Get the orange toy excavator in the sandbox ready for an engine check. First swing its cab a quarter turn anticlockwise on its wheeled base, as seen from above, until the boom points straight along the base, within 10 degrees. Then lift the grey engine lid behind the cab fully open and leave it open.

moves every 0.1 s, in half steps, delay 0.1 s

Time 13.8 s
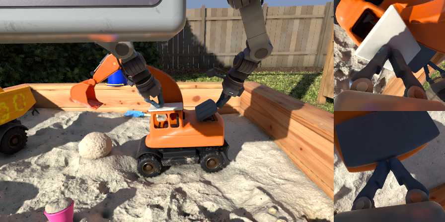C517 R553558434468588535511466594000e547469377 L496554425540583539575446538000e433476372

R514536497
R508528497
hold
L501512496
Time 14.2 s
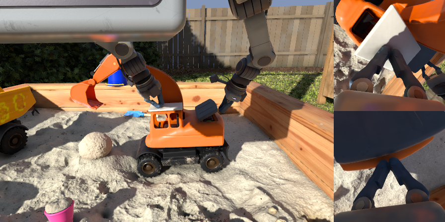C517 R555563434468588535511467594000e550476375 L496554425540583539574445538000e433476372

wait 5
R501502496
hold
hold
hold
R485500497500502500500
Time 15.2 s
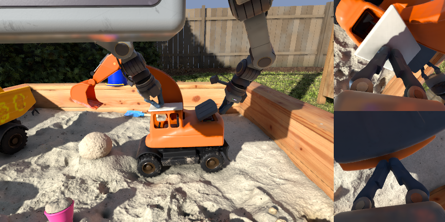C517 R555564433468588536511466593000e550476375 L496554425540583539575445538000e434476372

R469498498
R453484498
R443470500
R439458501
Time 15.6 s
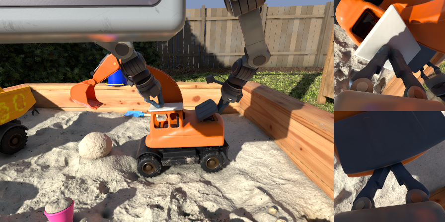C517 R550562433469588536512466593000e547474376 L496554425540583539575445538000e434476372

R437454501
R440458503
R447466501
R458476502
